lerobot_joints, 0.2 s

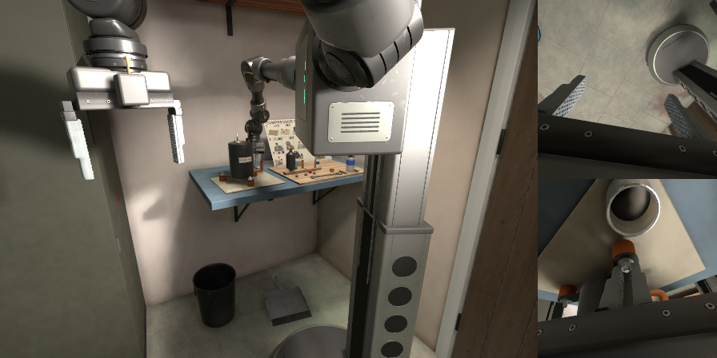R joints 114 52 140 88 40 37 47, 306 -599 56, 0 45 -89, -100 2 0, 13. L joints 135 44 -126 133 -67 22 -53, 401 300 283, 0 -1 -100, -73 -69 0, 110. Torso joints 796. Base. Camera 206 650 356, 2 -96 -28, -100 -1 -3
{"right_j1.pos": 114.5, "right_j2.pos": 51.7, "right_j3.pos": 140.4, "right_j4.pos": 87.7, "right_j5.pos": 40.3, "right_j6.pos": 37.4, "right_j7.pos": 47.0, "right_grip.pos": 12, "left_j1.pos": 135.2, "left_j2.pos": 43.8, "left_j3.pos": -125.6, "left_j4.pos": 133.1, "left_j5.pos": -67.1, "left_j6.pos": 21.6, "left_j7.pos": -53.1, "left_grip.pos": 100, "t1.pos": 796.1, "forward.pos": 0.0, "left.pos": 0.0, "turn_left.pos": 0.0}

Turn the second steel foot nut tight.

{"right_j1.pos": 123.6, "right_j2.pos": 57.6, "right_j3.pos": 137.5, "right_j4.pos": 95.2, "right_j5.pos": 37.2, "right_j6.pos": 26.4, "right_j7.pos": 63.5, "right_grip.pos": 0, "left_j1.pos": 135.2, "left_j2.pos": 43.7, "left_j3.pos": -125.6, "left_j4.pos": 133.0, "left_j5.pos": -67.1, "left_j6.pos": 21.6, "left_j7.pos": -53.1, "left_grip.pos": 100, "t1.pos": 795.9, "forward.pos": -0.1, "left.pos": 0.0, "turn_left.pos": 0.0}
